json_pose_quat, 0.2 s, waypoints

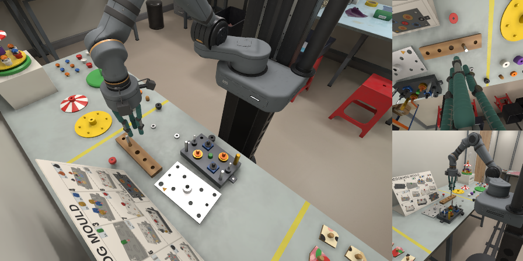R 507 -141 122, -1 1 -100, 50 -87 -1, 26. Base. Camera 694 293 657, -48 -41 -78, -67 74 3
{"arm": {"position": [0.507, -0.141, 0.122], "rotation": [0.004, -0.967, -0.256, 0.004], "gripper": 0.026}, "base": [0.000, 0.000, 0.000]}

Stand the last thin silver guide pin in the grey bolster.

{"arm": {"position": [0.527, -0.169, 0.113], "rotation": [0.000, -0.967, -0.256, 0.002]}}
